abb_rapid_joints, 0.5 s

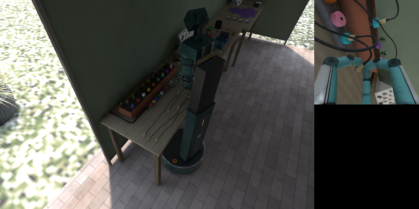R joints 66 11 83 41 -110 -44, 412 -247 918, 91 19 -36, 40 -57 72, 7, tips 0 -20 139, 5 3 134, -8 5 134. Torso joints 762. Base. Camera -680 911 2154, 53 -43 -73, -63 -77 -1
MoveAbsJ [65.8,11.2,82.6,40.7,-109.6,-44.5], vmax, fine, tool0;
g_MoveTo 6.7;
Set_thumb [0.0,-19.9,138.7];
Set_index [4.7,2.7,133.9];
Set_middle [-8.4,4.8,134.3];
Set_torso [762.1];
Set_base [0.0,0.0,0.0];

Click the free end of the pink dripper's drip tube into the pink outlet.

MoveAbsJ [67.8,-1.5,82.6,67.0,-103.9,-34.4], vmax, fine, tool0;
g_MoveTo 3.1;
Set_thumb [0.0,4.1,120.7];
Set_index [-13.2,-7.2,114.8];
Set_middle [9.6,-5.1,116.2];
